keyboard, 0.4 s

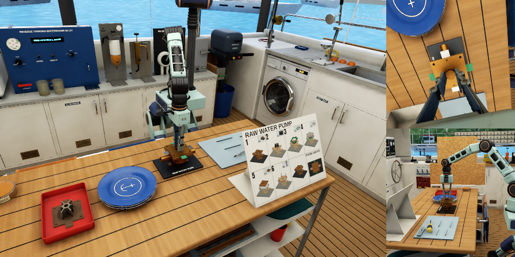R -36 629 937, 0 100 0, -47 1 88, 27. Base. Camera 745, 2 50 87, 100 -5 0

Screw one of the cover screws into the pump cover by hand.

> f1 z20
